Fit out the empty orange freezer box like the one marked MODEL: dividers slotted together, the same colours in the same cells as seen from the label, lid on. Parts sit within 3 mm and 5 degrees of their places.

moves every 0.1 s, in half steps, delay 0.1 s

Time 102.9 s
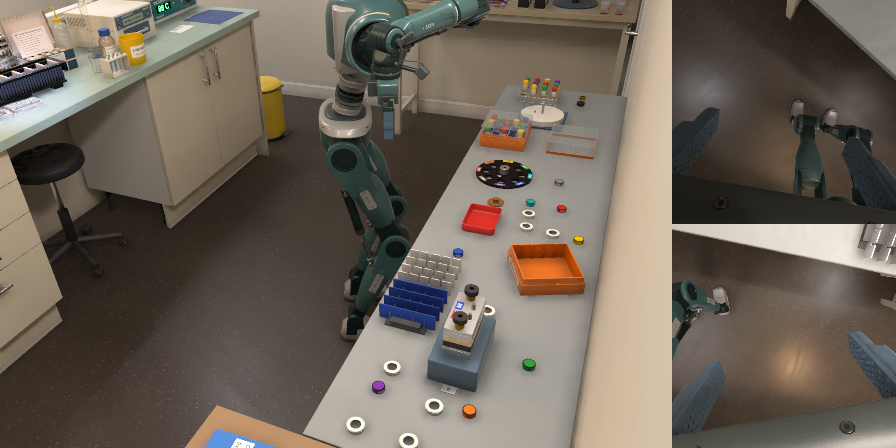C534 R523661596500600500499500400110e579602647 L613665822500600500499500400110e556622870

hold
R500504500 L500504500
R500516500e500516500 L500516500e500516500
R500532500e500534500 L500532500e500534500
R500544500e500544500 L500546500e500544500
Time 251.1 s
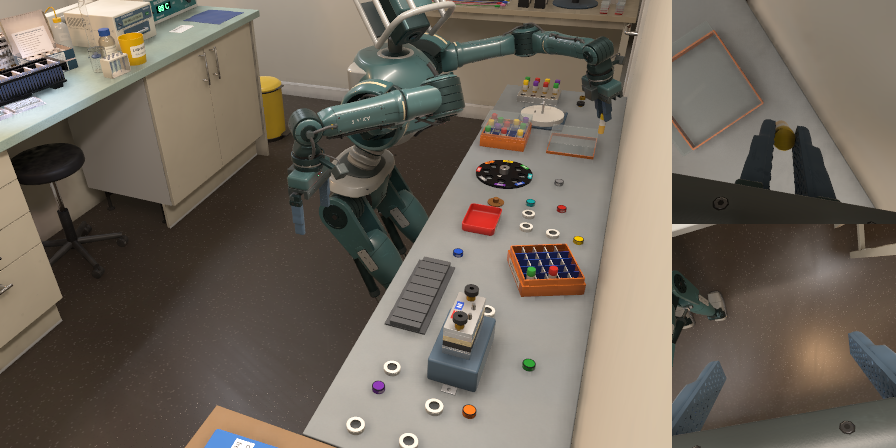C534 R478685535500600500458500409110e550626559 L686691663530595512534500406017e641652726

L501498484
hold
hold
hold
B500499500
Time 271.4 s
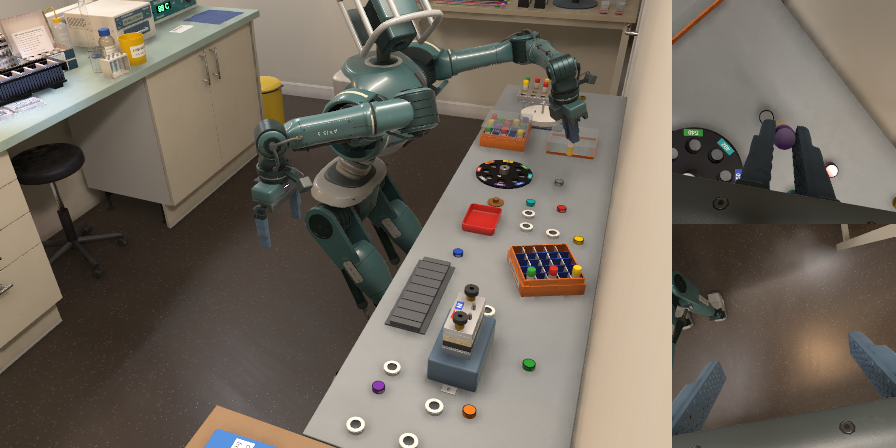C534 R461685524500600500453500412110e535627544 L653691630531595508523501403017e634649703

L485500393
L487500403499502499500
L489500415
L493500441
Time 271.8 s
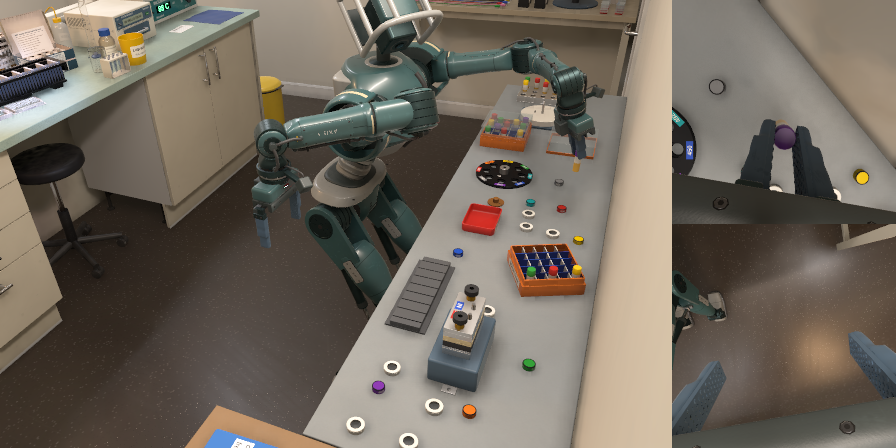C534 R461685524500600500453500412110e535627544 L650691607531595507521501402017e629648680

L495500465500502500500
L498500484
hold
hold
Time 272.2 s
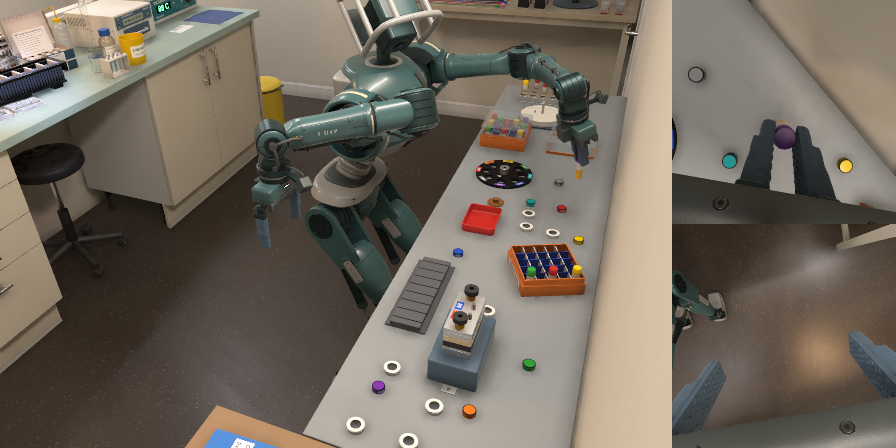C534 R461685524500600500453500412110e535627544 L649691600531595507520501402017e626649671

hold
B500497499
B500493496
B501487493
B501482491
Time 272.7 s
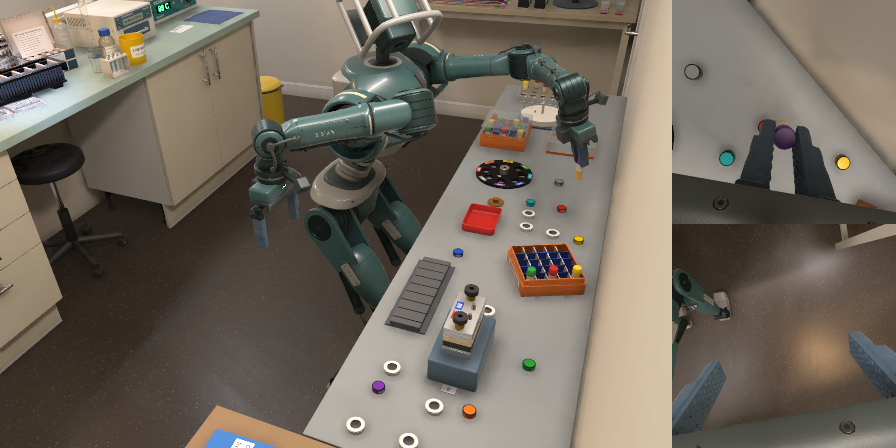C534 R459685523500600500453500412110e533627542 L647691598531595507519501402017e625649669

B501478489
B501475487
B501471485
B501468484
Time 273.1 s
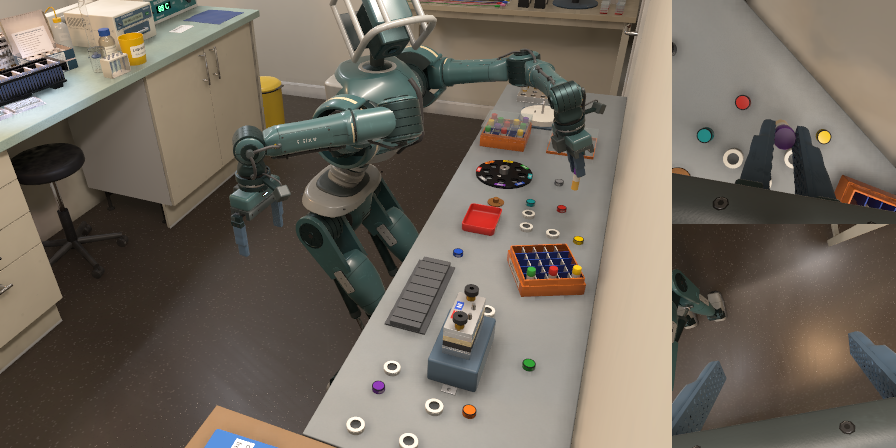C534 R450685516500600500449500414110e526627534 L641691584532595506516501401017e621649657

B502466483
B502465482
B501463481
B501463481
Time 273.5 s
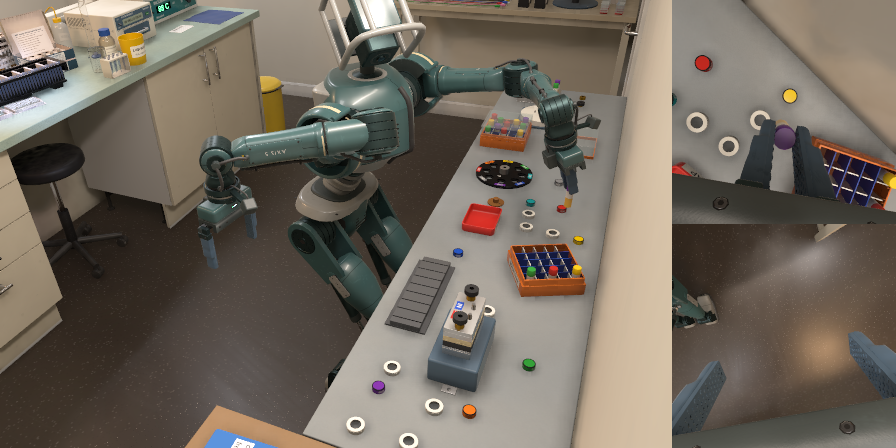C534 R435685506500600500445500417110e512627520 L630691564532595504511501401017e614649639

B501464481
B502466482
B502468484
B501471485
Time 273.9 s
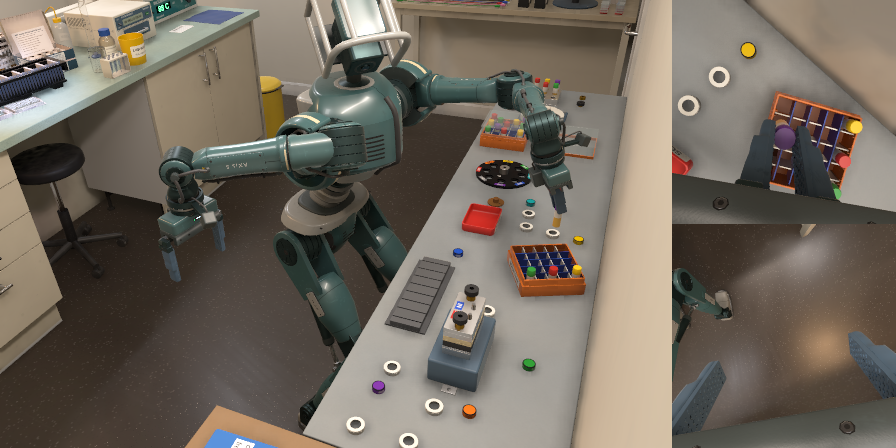C534 R420685497500600500440500420110e497627507 L617691544532595502505501400017e606649619

B501474487
B501478489
B501482491
B500487493
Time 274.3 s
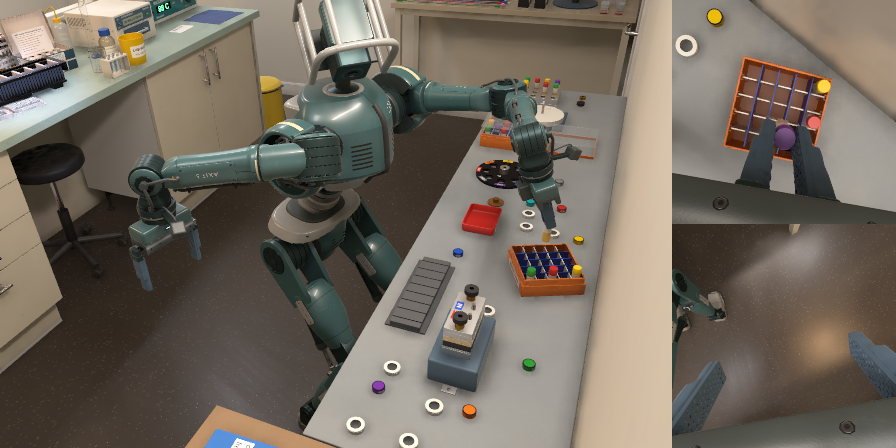C534 R408685491500600500437500422110e486627497 L607691530532595501501501400017e599649605

B500492496
hold
hold
hold
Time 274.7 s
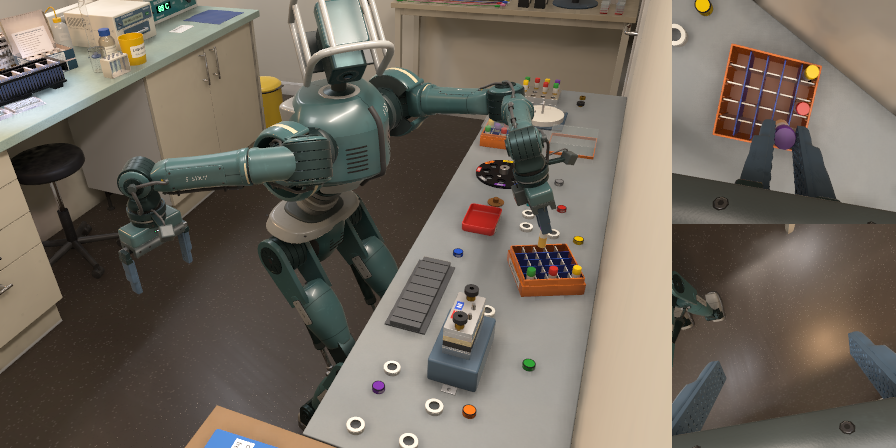C534 R405685490500600500436500423110e481627494 L604691527532595501500501400017e596649601

hold
hold
L499508499
L499516499
L497526497
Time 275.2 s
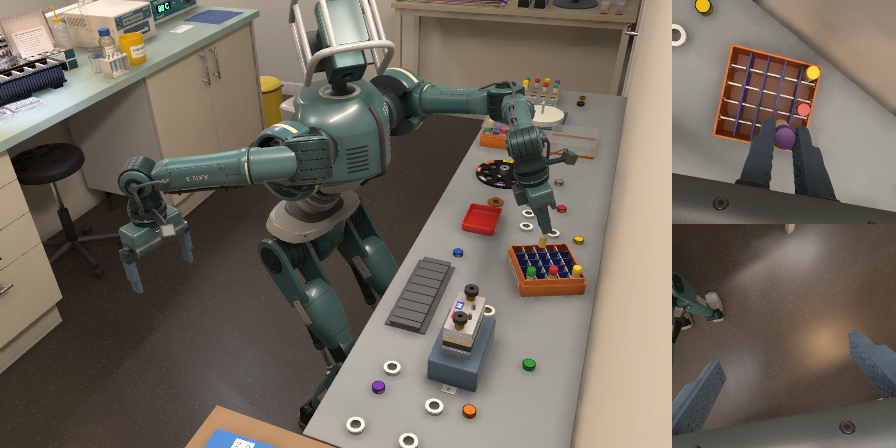C534 R406685490500600500436500423110e482627494 L605692527532595501500501400017e596649601

L498530496500502500500
L497526497
L499518499
hold
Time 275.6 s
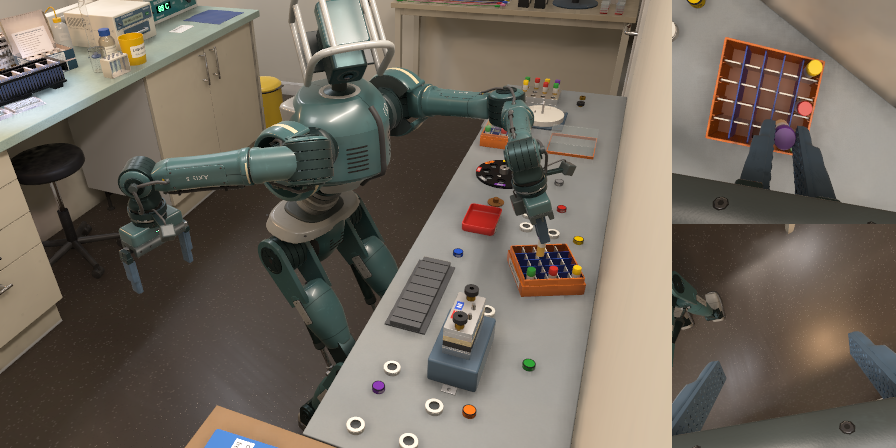C534 R406685490500600500436500423110e482627494 L604698526532595501499501400017e597652600

hold
hold
L500506500
L500514500497500500500
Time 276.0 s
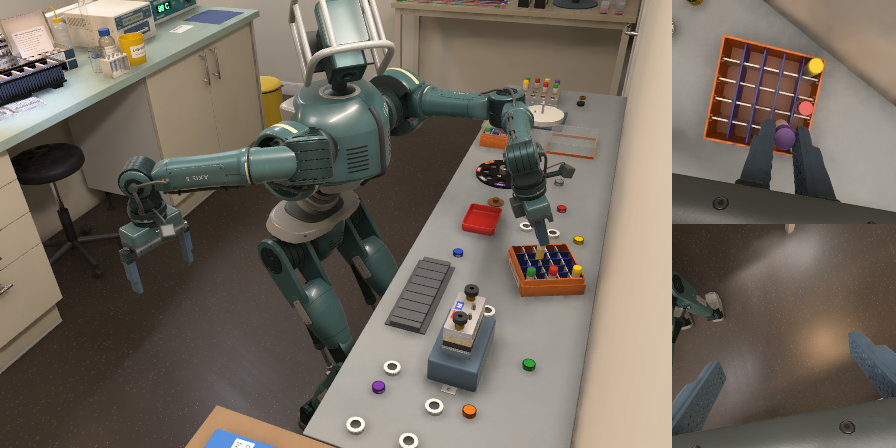C534 R406685490500600500436500423110e482627494 L604699526532595500499501400017e597653600

L500528500
L500538500
L500548500
L501554501
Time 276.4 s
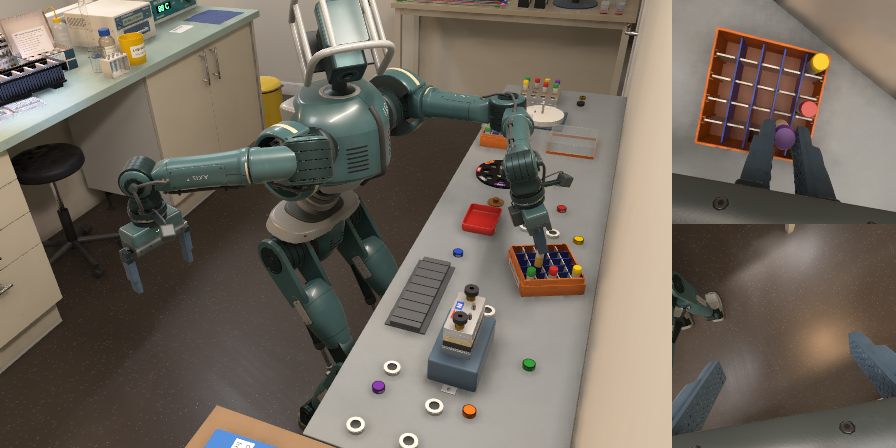C534 R406685490500600500436500423110e482627494 L604706526532595499499500400017e598656601

L500550500
L500540500e501516501
L500526500e500504500
L499514501
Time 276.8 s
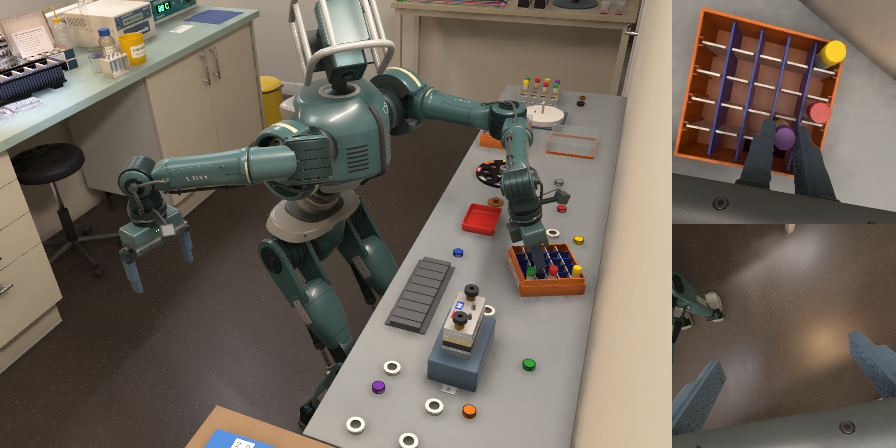C534 R406685490500600500436500423110e482627494 L604716526532595499499500400017e598661601

hold
L500500500
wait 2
L500500500500500500510
L500500500500500500509
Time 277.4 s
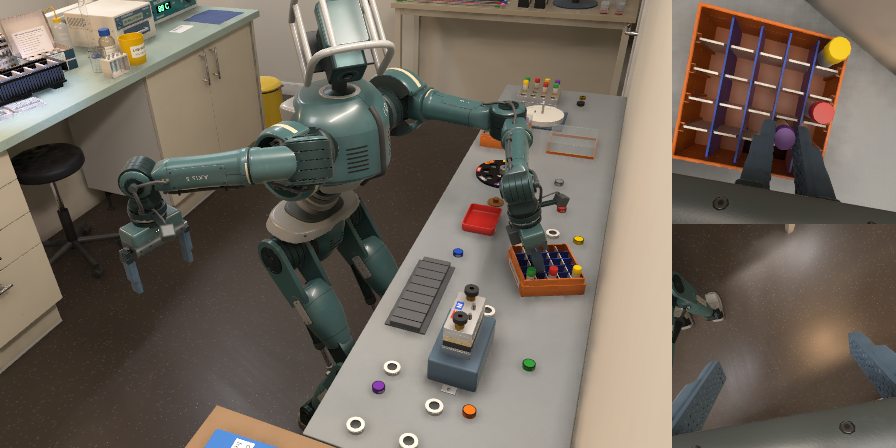C534 R406685490500600500436500423110e482627494 L604717526532595499499499400017e598661601

hold
hold
L500498500
L500490500
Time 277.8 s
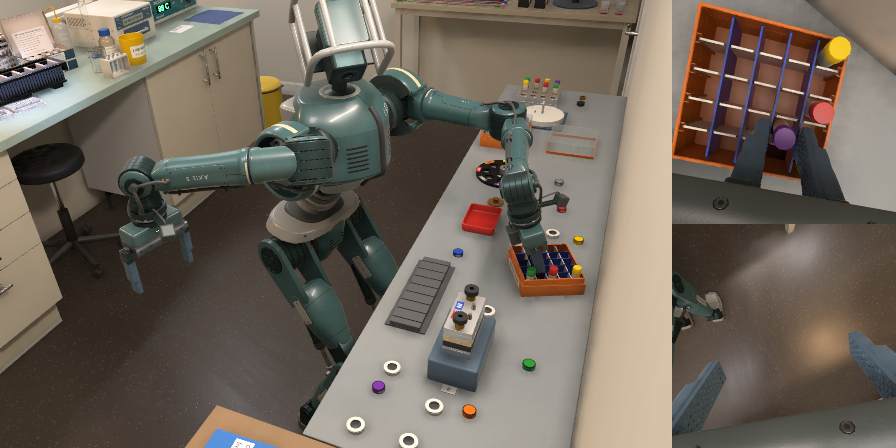C534 R406685490500600500436500423110e482627494 L604717526532595499499499400026e598661601

L500478500
L502462504
L505452513
L511452535500498500500
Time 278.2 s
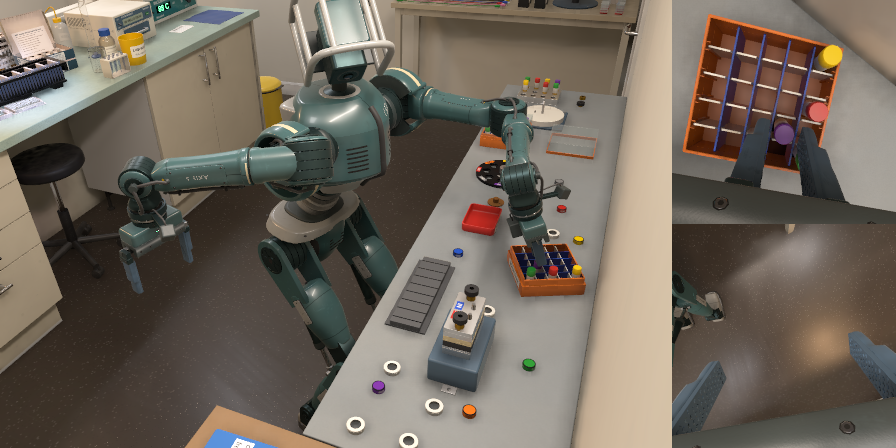C534 R406685490500600500436500423110e482627494 L604710527532595499499499400026e598659602

L517462557500498500503
L526476580500498500500
L530492597500498500500e545490592
L531500604
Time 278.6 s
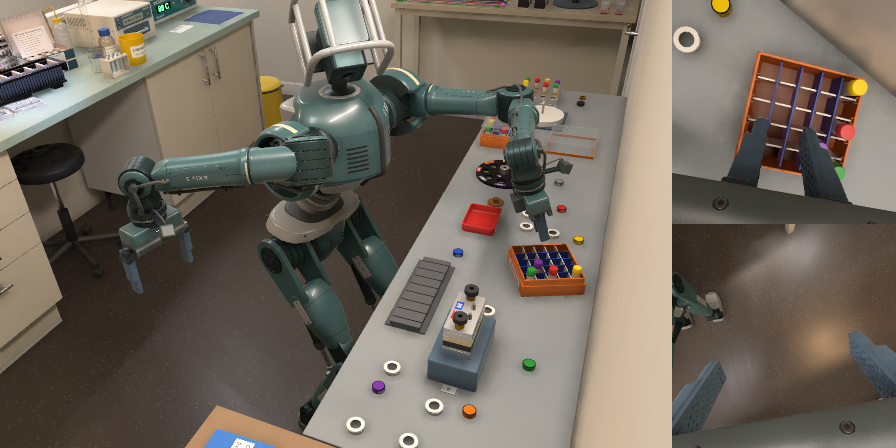C534 R406685490500600500436500423110e482627494 L609703541533595499500499400029e605656613

L532502607501498501500
L533500608501496501500
L534500606501496501500
L533502605
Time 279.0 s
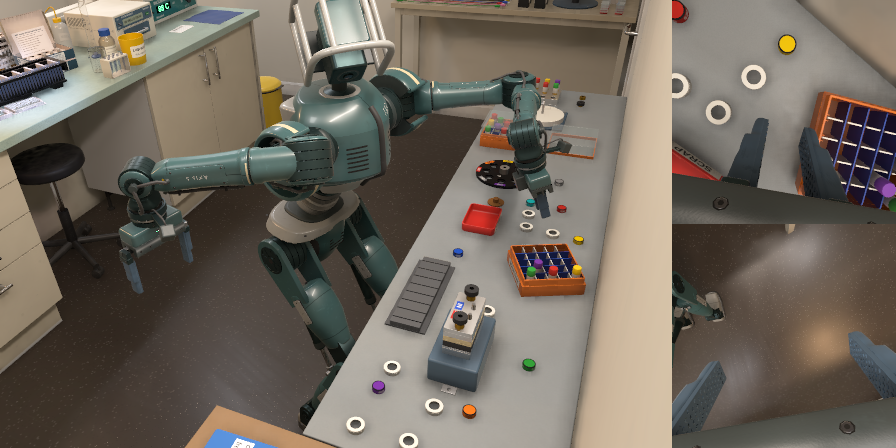C534 R406685490500600500436500423110e482627494 L616703565532595500502499400029e613656636

L532502607501498501500e500502608
L532500607501496501500e492500608
L533500605e483502608
L533502605501498499500
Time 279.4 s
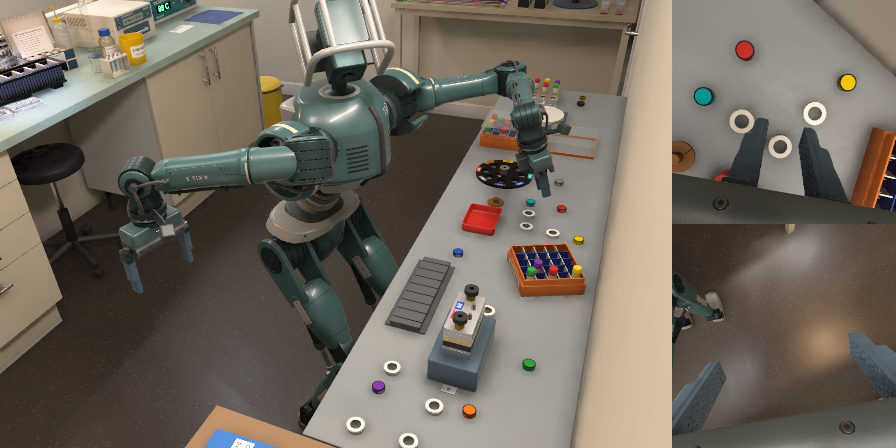C534 R405685490500600500436500423110e482627494 L623703588532595500504499400029e613657660

L533500605501496499500
L533498605
L533500605501498501500
L532500607501498501500
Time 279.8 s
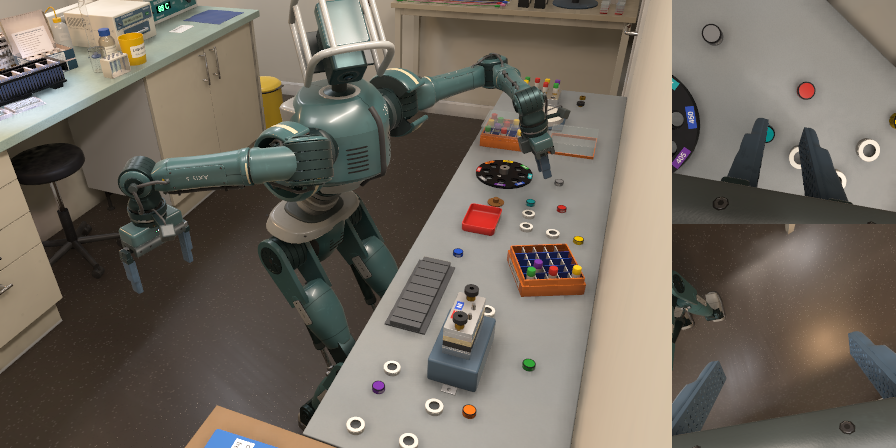C534 R406685490500600500436500423110e482627495 L630703611533595501506499400029e606659683

L533500605500496500500
L533500605
L533500605
L534500606500498500500
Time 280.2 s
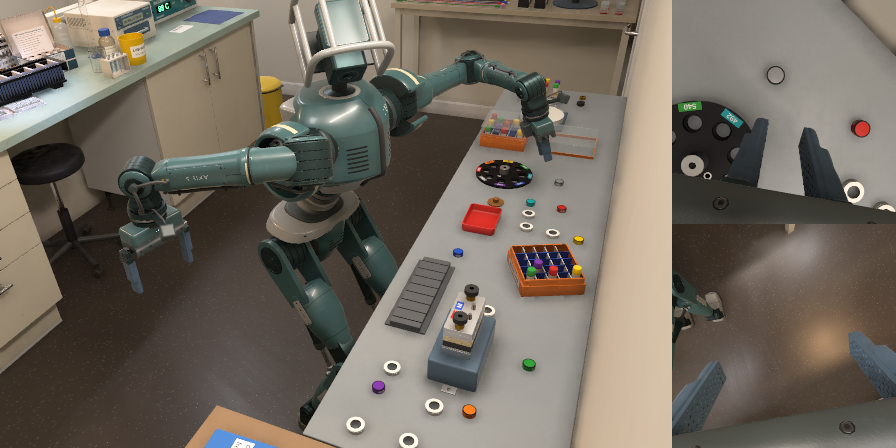C534 R406685490500600500436500423110e482627494 L638703635532595502508499400029e594662701

L534500606500496500500
L533500605
L531500604503496500500
L533500605e457512525
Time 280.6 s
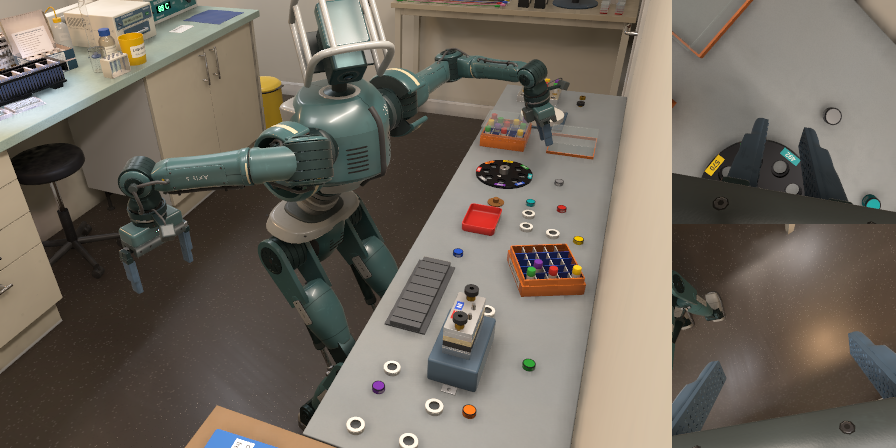C534 R406685490500600500436500423110e482627494 L645703659532595502510499400029e580664712

L533500605500498500500e461514521
L533500605500498500500e467510518
L533500605e474502514
L533502605501496499500e485502508
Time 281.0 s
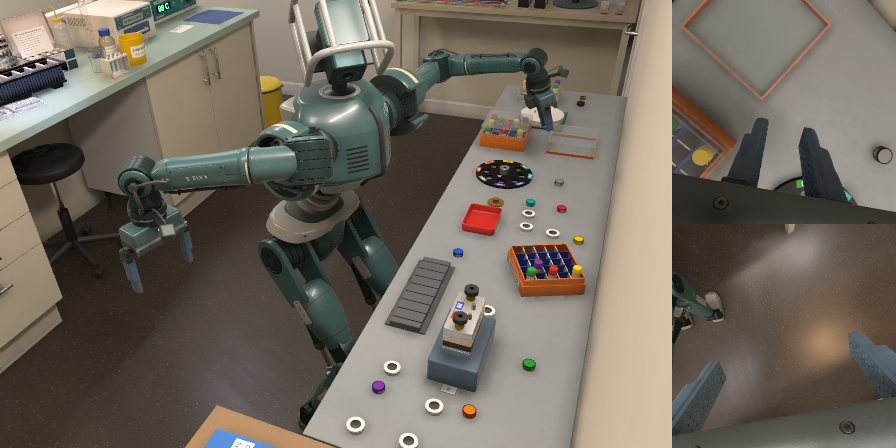C534 R405685490500600500436500423110e482627494 L652703682532595503512500401029e572666717

L534500606e490504505
L534500604e500504500
L533500602500498500500
L530500594500496500500
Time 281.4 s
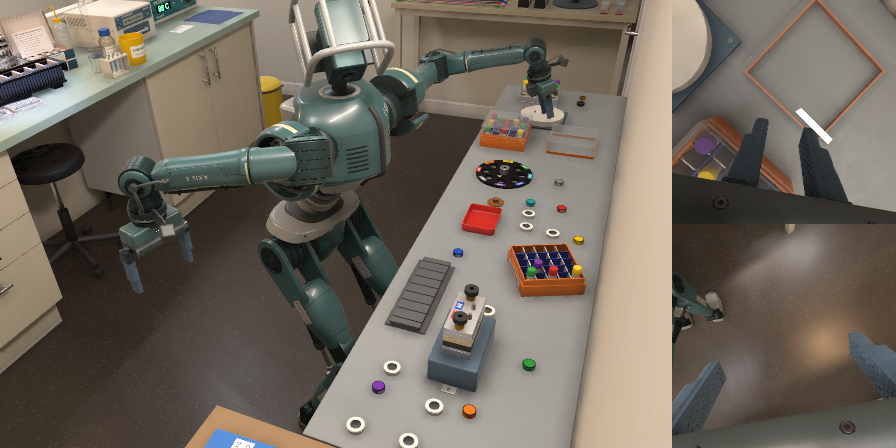C534 R405685490500600500436500423110e482627494 L659704705532595504513499401029e569667719

L526498580
L519498556
L512500534
L506500514
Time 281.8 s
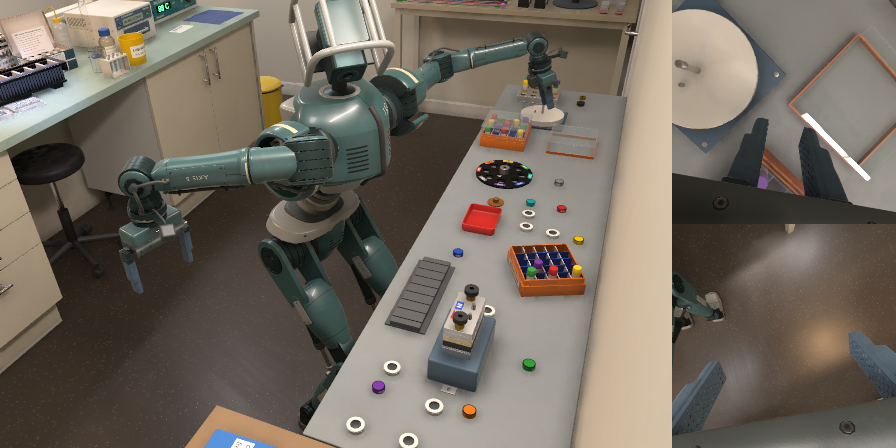C534 R406685490500600500436500423110e482627494 L664704721531595504515499401029e572666717

hold
L500498500501498499500
hold
hold
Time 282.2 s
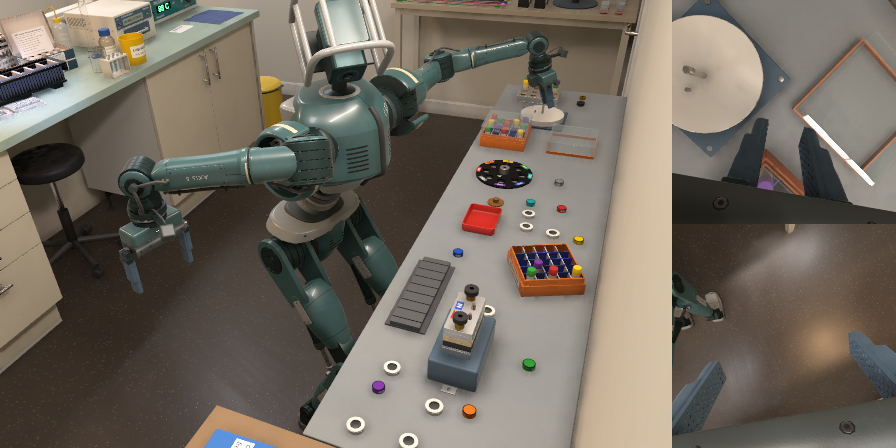C534 R405685490500600500436500423110e482627494 L664704722532595505516500401029e573666717

hold
B500503501
B500507504
B499513507
B499518509
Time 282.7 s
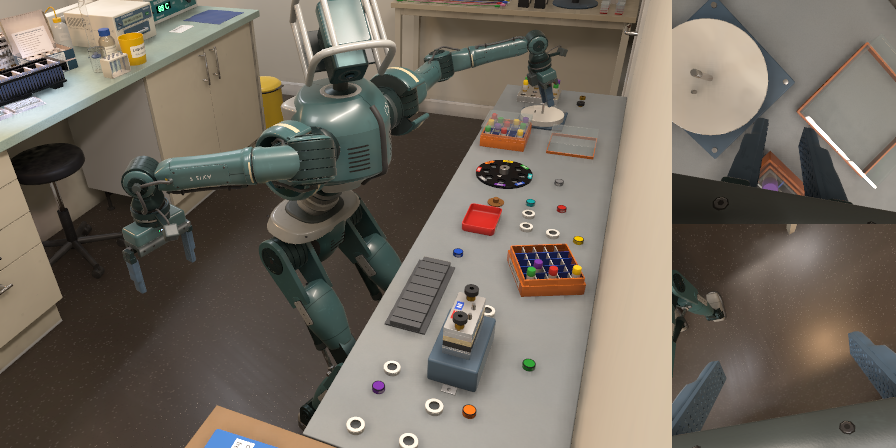C534 R408685491500600500437500422110e483627495 L665703725532595505516500401029e573666718

B498522511
B498525513
B498529515
B498532516
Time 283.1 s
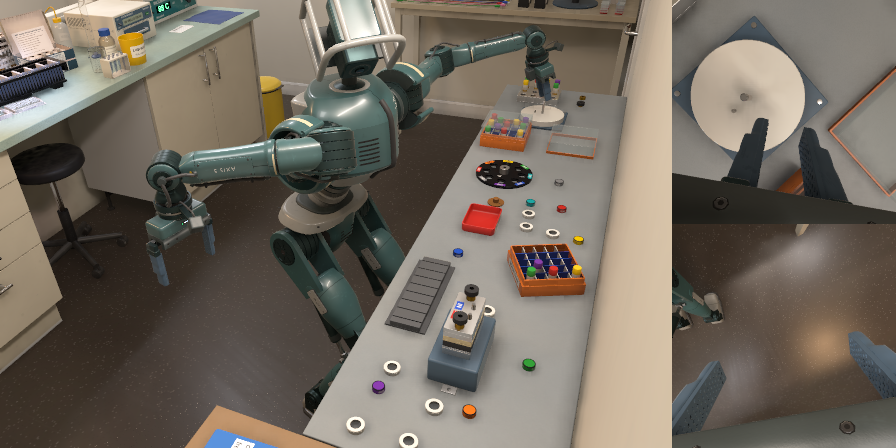C534 R418685496500600500440500420110e492627503 L666703739532595506520500402029e575666729

B498534517
B498536518
B497536519
B497536519
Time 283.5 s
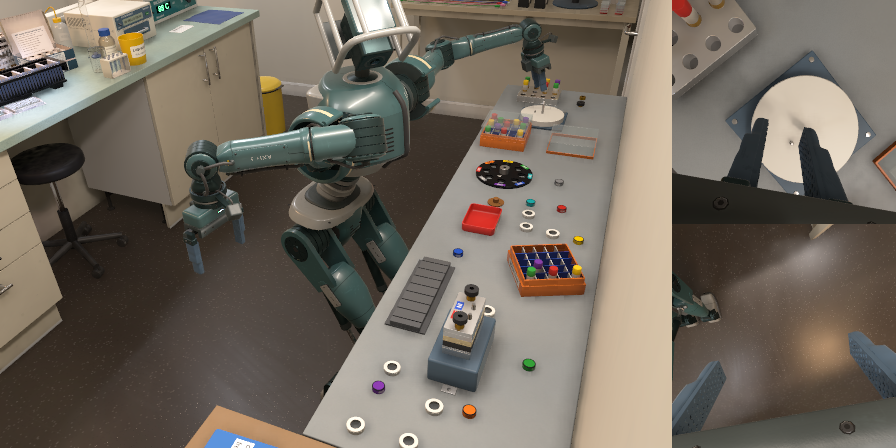C534 R433685505500600500444500417110e507627515 L668703761531595508525500403029e577666745

B497535518
B498534517
B498532516
B498529515
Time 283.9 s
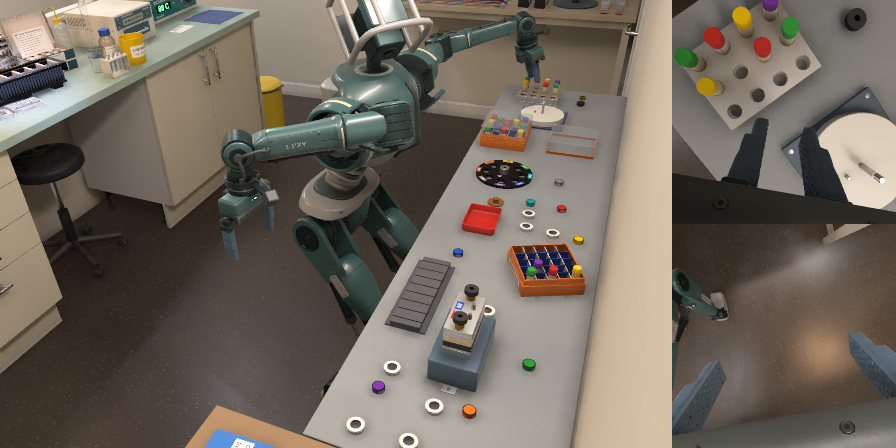C534 R448685515500600500449500414110e521627529 L669704783531595510530500405029e579666762

B498526514
B499522512
B499517509
B499512506
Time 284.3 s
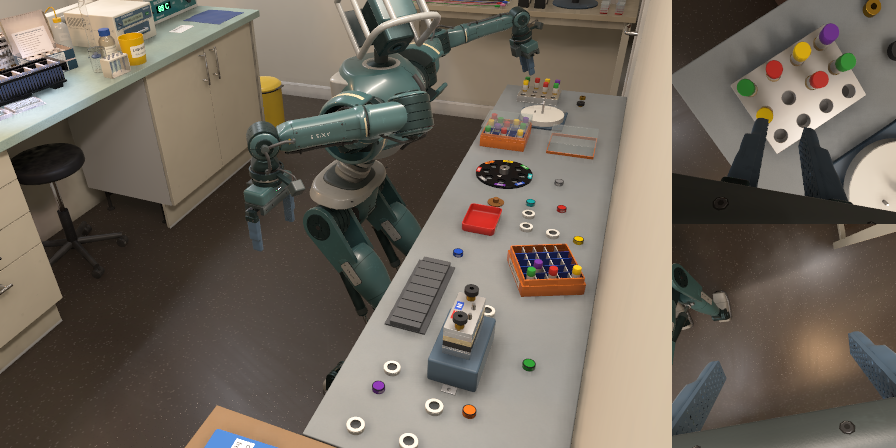C534 R459685522500600500452500412110e531627540 L668704799531595511534500406029e579666776

B499508504
hold
hold
hold
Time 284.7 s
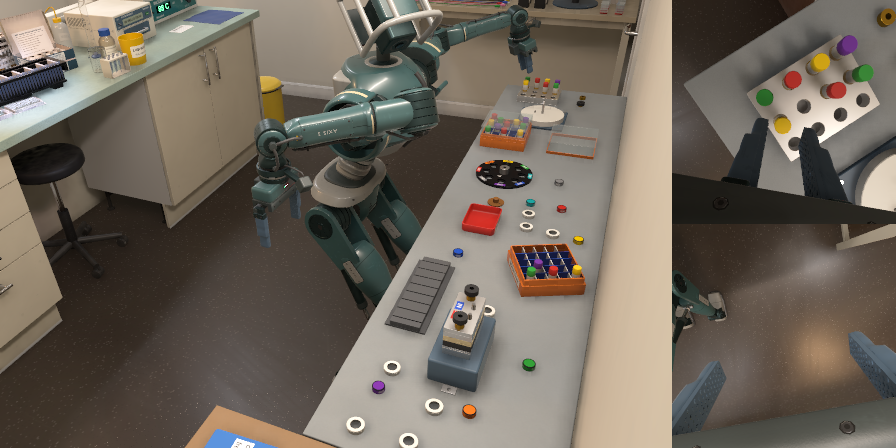C534 R461685524500600500453500412110e535627544 L668704803530595511535500406029e579666780

hold
hold
L501506501
L501510501
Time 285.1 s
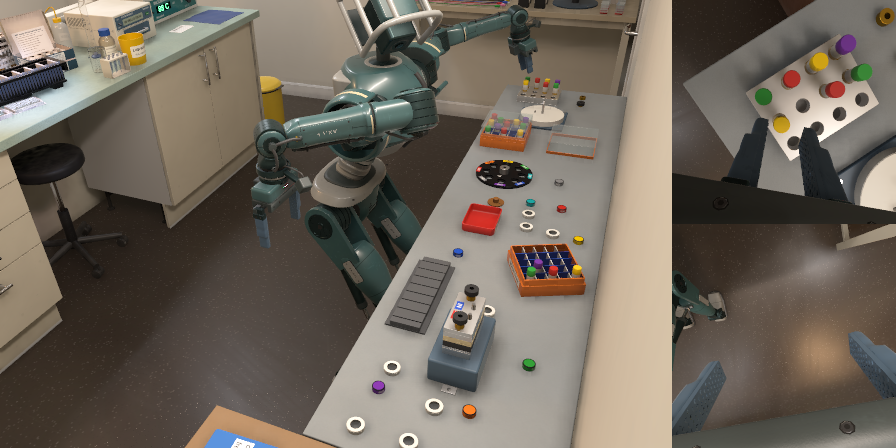C534 R461685524500600500453500412110e534627543 L668704803530595511535500406029e579666780

L501520501
L501530501
L503536503
L503536500
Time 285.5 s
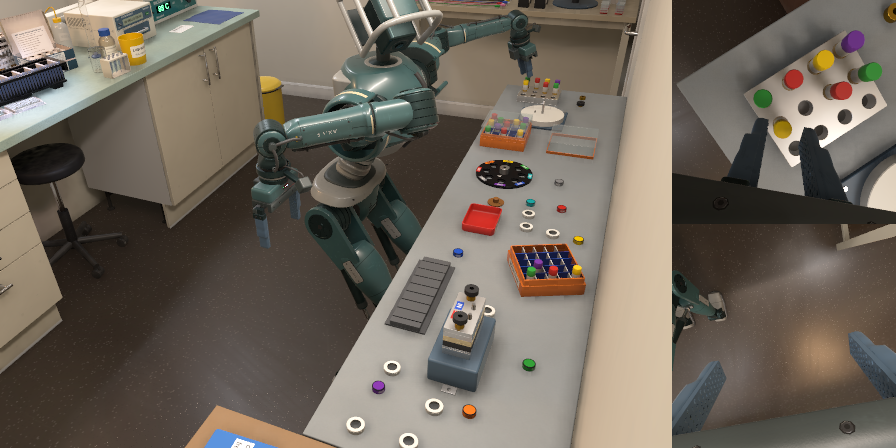C534 R461685524500600500453500412110e534627543 L668709803530595511535500406029e579666780

L501534499
L500528500
L500518500
L500512500
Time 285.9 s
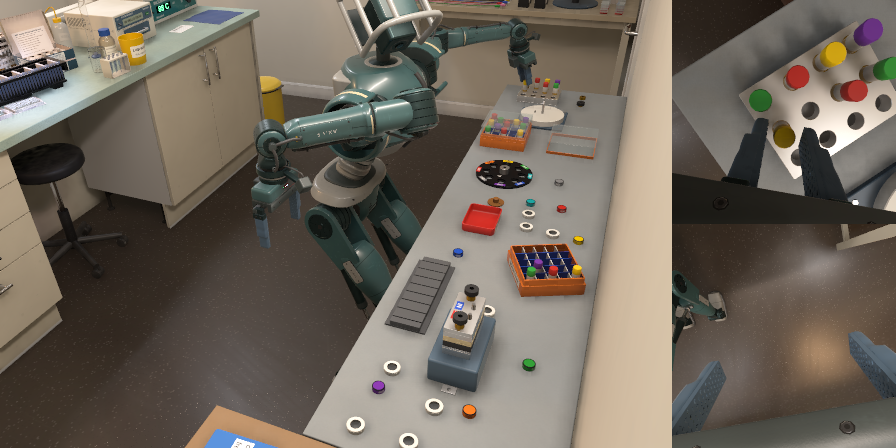C534 R461685524500600500453500412110e534627543 L669716803530595511535500406029e579666780

hold
hold
L500500500500500500485
hold
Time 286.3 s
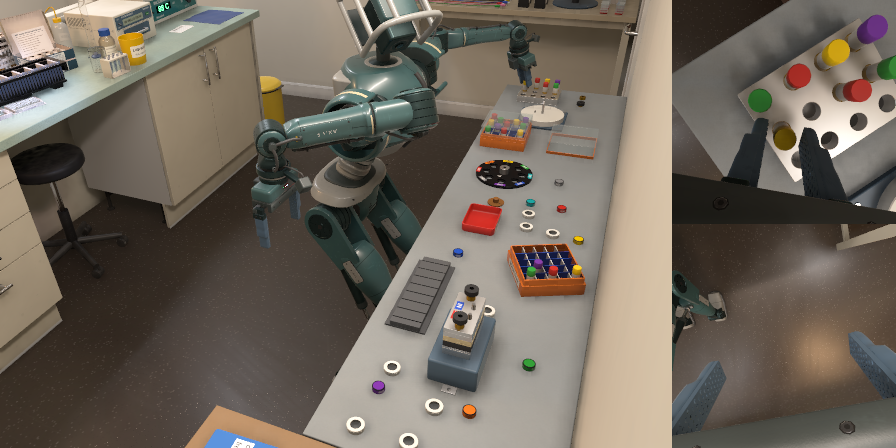C534 R461685524500600500453500412110e534627543 L669717803530595511535500406029e579666780

hold
hold
L500498500500500500495
L500490500
L500478500
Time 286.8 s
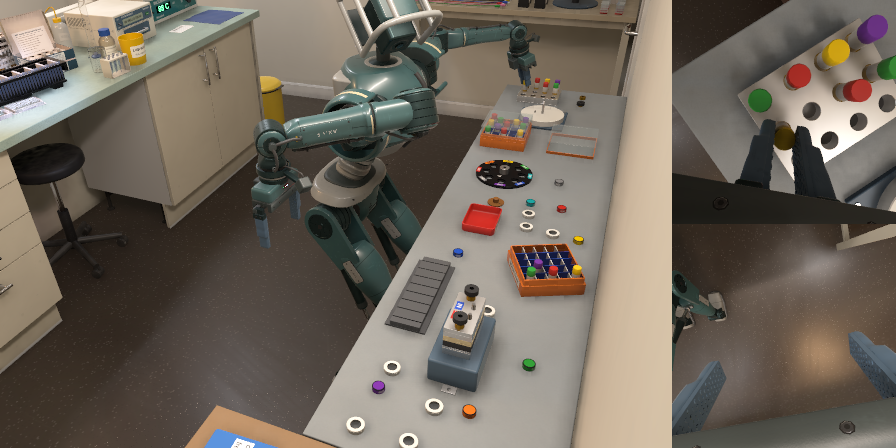C534 R461685524500600500453500412110e534627543 L669717803531595511535500406017e579666780

L500458500
L500442500
L500428497
L500426489
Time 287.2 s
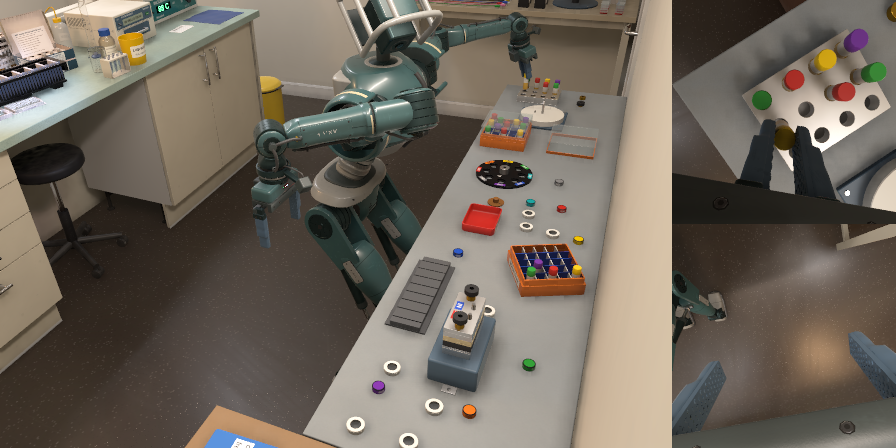C534 R461685524500600500453500412110e534627543 L669708803531595511535500406017e579665780

L496438469503502500500
L490456447e493504502
L486476424500502500500e486510503
L484490406
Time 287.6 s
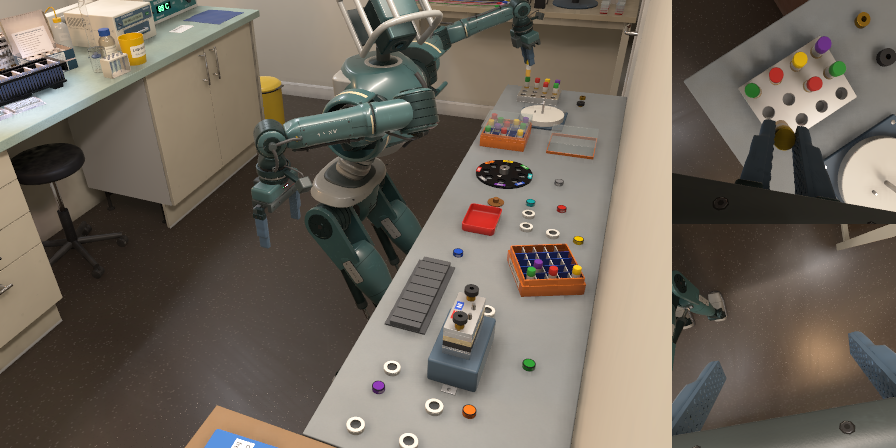C534 R461685524500600500453500412110e534627543 L668694797531594512534501406017e579665780

L481498394499504501500
L481502392
L481502392499504501500
L481502392
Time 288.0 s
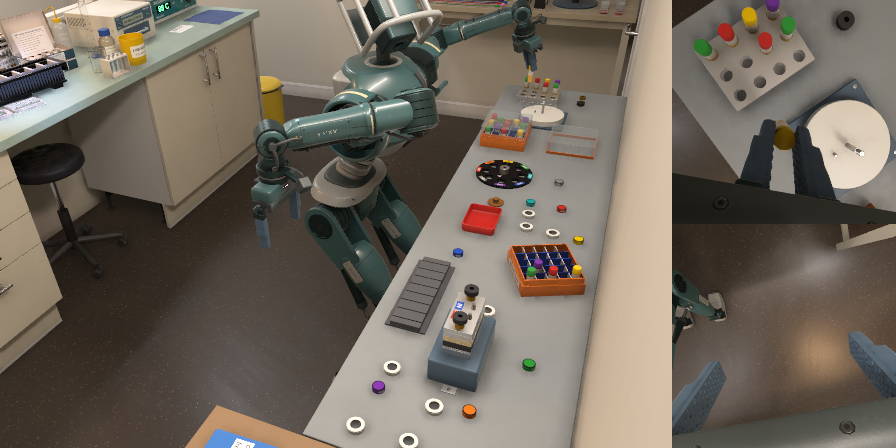C534 R461685524500600500453500412110e534627543 L664693775531594512532501405017e577666780

L482500390497504500500e515502495
L482500390e527502492
L481500392499504501500
L483502393
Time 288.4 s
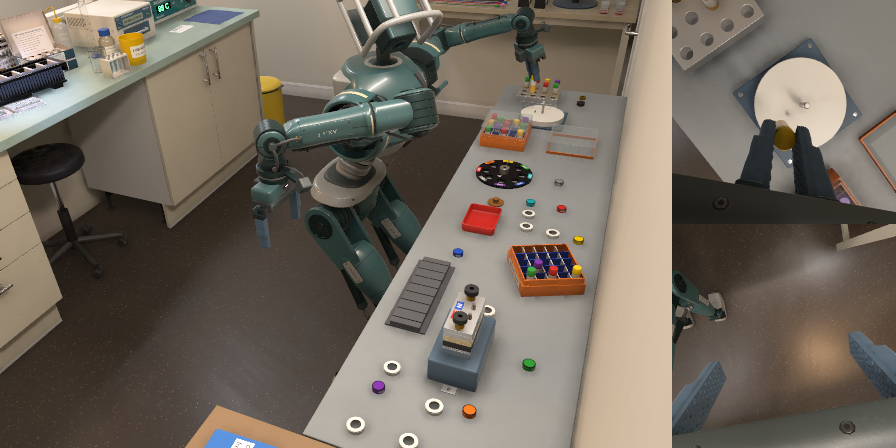C534 R461685524500600500453500412110e534627543 L660693751532594510530500405017e580665779

L483502393500502500500
L483500393500504500500
L481498394
L483500393499504501500
